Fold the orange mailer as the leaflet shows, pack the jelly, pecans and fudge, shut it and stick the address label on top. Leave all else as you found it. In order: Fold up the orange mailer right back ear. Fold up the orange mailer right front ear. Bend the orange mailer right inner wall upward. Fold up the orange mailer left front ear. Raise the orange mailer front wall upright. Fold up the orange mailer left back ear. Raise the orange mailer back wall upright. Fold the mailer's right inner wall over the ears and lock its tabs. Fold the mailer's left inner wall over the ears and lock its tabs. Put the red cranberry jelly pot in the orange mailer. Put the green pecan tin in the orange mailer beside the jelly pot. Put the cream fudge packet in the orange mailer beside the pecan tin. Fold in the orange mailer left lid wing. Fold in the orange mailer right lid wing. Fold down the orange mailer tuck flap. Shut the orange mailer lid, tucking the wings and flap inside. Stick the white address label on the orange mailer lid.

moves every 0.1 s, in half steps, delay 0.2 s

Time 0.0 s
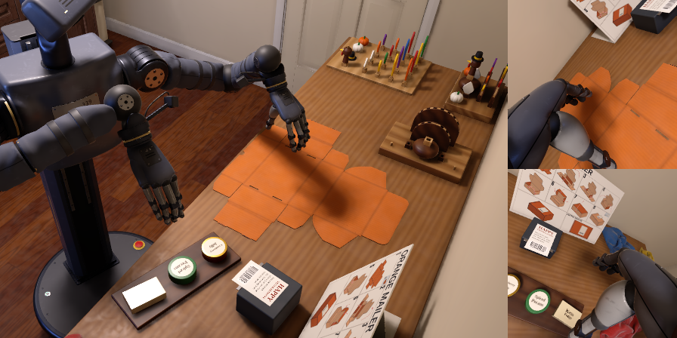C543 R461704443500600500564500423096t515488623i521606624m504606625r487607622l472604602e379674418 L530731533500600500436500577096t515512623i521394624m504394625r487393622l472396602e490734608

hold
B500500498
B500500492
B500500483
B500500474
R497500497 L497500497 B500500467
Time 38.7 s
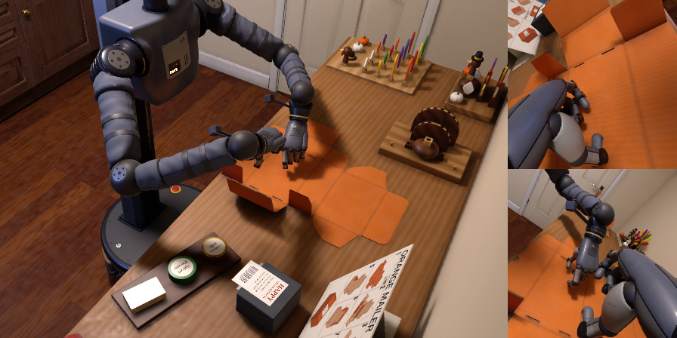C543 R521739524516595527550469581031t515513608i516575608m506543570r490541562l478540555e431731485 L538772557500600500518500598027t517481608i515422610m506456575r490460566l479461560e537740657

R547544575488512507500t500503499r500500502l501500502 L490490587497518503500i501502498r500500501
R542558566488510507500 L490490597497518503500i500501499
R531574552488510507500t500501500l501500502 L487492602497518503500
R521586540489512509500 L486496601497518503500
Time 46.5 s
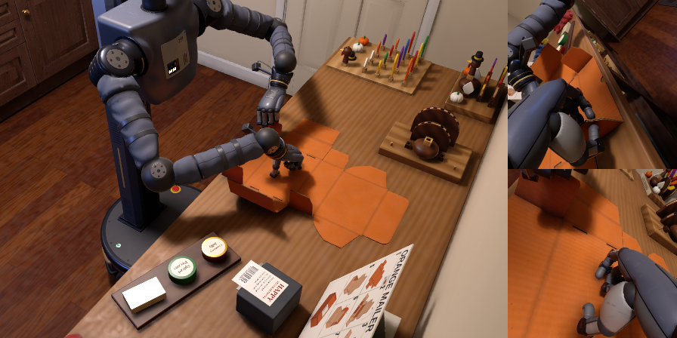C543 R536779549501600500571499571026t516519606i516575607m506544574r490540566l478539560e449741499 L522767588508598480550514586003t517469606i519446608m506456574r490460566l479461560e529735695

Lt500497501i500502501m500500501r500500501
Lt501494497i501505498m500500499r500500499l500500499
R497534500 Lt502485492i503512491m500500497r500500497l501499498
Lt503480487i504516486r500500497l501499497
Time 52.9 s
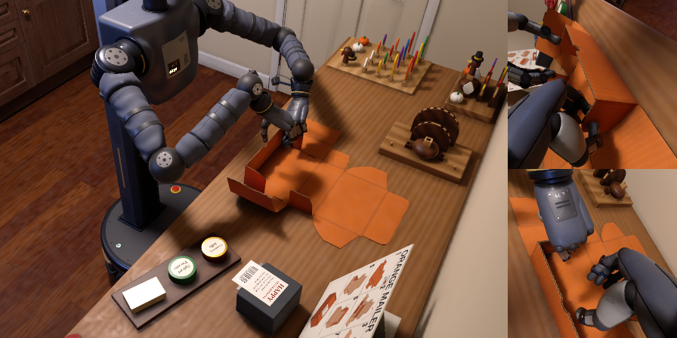C543 R527749553493600501600507507042t515516624i521573625m504573625r488574622l472576609e455729496 L547766574532593481551500586000t518464607i520451607m506454563r490457556l478458551e536736679

R492522509500532503500t500499500
R494524505500526503500i500503500m500502500
R495522504500516503500
R497518503
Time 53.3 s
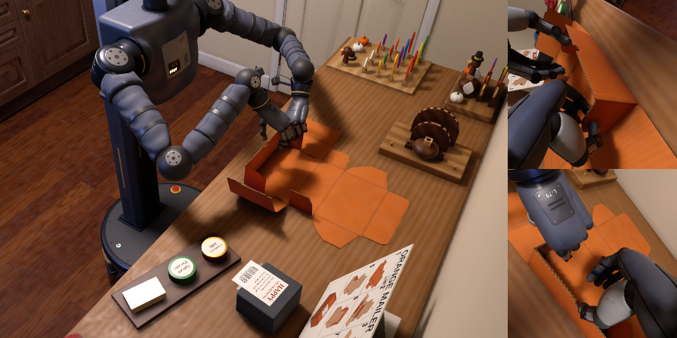C543 R525753556491600503598510481036t515522624i521572625m504573625r488574622l472576609e459732501 L547766574532593481551500586000t518464607i520451607m506454563r490457556l478458551e536736679

R498528501
R500548500
R500558500
R499556498e483518499
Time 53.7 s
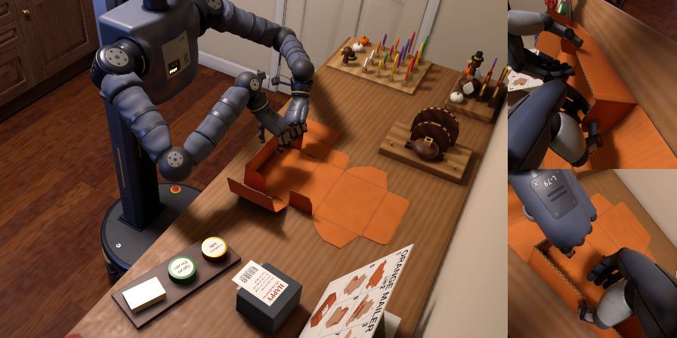C543 R524758557490599503596511474038t515520624i521573625m504573625r488574622l472576609e458735502 L547766574532593481551500586000t518464607i520451607m506454563r490457556l478458551e536736679

R500548500
R502536499
R500528500
R500524500
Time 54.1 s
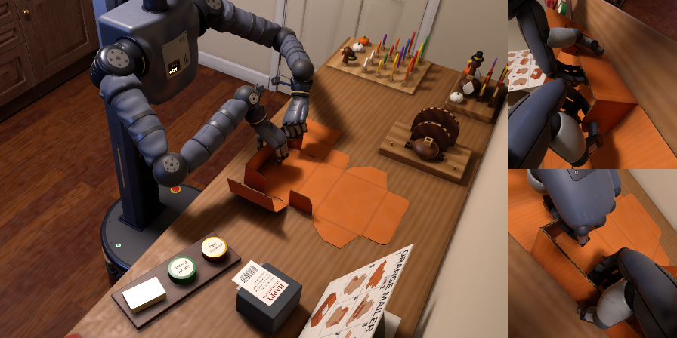C543 R524770557490599503596511474038t515520624i521573625m504573625r488574622l472576609e455739502 L547766574532593481551500586000t518464607i520451607m506454563r490457556l478458551e536736679

R500520500
R497522500i500502501
R497526500
R497528500m500502501
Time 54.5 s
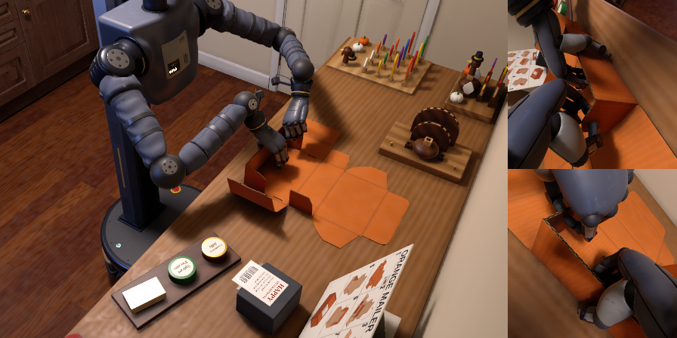C543 R525774557491600503596509474036t515520624i521571624m504572625r488574622l472576609e453741502 L547766574532593481551500586000t518464607i520451607m506454563r490457556l478458551e536736679

R497530500i500505501
Ri501506502m499503502
Ri501507502m499504502
Ri501508502
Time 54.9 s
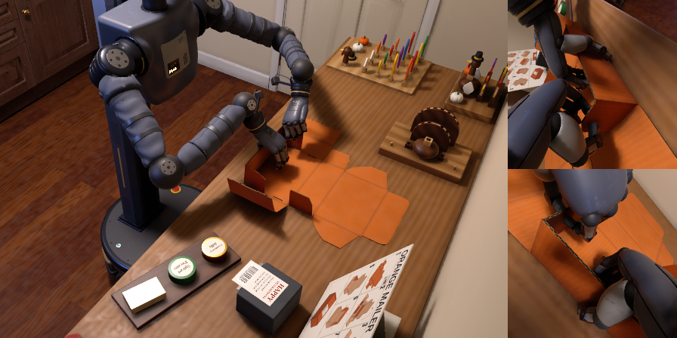C543 R525774557493600503596507474035t515520624i521569624m504571624r488574622l472576609e453742502 L547766574533593481551500586000t518464607i520451607m506454563r490457556l478458551e536736679

Ri501509502m500505502 Lt500481488i504517485
Rt500501500 Lt500491495i502509494
Ri501510503m499506503 Lt500501500i500500501
Ri502511503m499506503 Lt501502500i500499501
Rm499507503 Lt501503500i500497501
Ri502512502 Lt501504500i500496500
Ri502513501 Lt500509501i498486499m500500502r500501502l500501501
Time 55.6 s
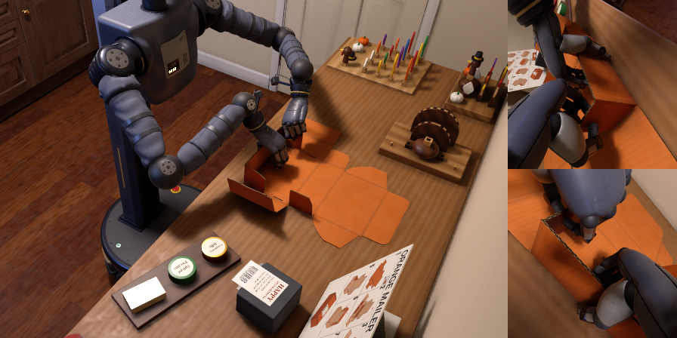C543 R525774557494600503596507474036t515520624i520570625m504572625r488574622l472576609e453742502 L546767574532593481551500586000t518466606i520450608m506454563r490457556l478458551e536736679

Rt499501500m500507502 Lt499509501i498485499m500502508r500502506l501502505
Ri502514501 Lt499504500m500504509r500502504l500501504
Rm499507503 Lt499499499m500501509r500503504l501502504
Ri502514502 Lm500500508r500502504l501502503
